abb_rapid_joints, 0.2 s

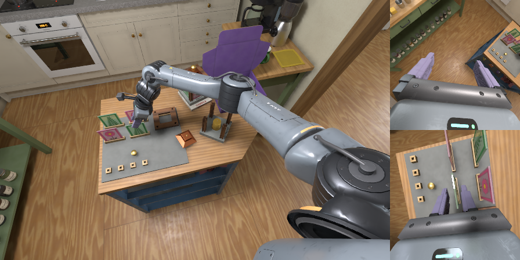R joints 65 34 -66 53 -61 -3 -132, 683 -256 133, 32 38 -87, 76 -65 0, 30. L joints 28 115 -2 134 -61 9 -47, 430 399 488, 64 -4 -77, -8 -100 -2, 94. Torso joints 706. Base. Head -54 59. Camera 200 -55 804, 30 -42 -86, -81 -59 0
T_ROB_R: MoveAbsJ [65.1,34.3,-65.7,53.1,-61.3,-2.9,-131.6], vmax, fine, tool0;
T_ROB_R: g_MoveTo 30.4;
T_ROB_L: MoveAbsJ [27.9,114.5,-2.2,133.5,-61.1,8.7,-46.6], vmax, fine, tool0;
T_ROB_L: g_MoveTo 94.0;
Set_torso [706.1];
Set_base [0.0,0.0,0.0];
Set_head [-53.9,58.9];

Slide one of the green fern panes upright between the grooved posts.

T_ROB_R: MoveAbsJ [64.8,31.3,-67.0,48.0,-59.1,-2.0,-133.7], vmax, fine, tool0;
Set_base [-0.1,-0.1,0.0];
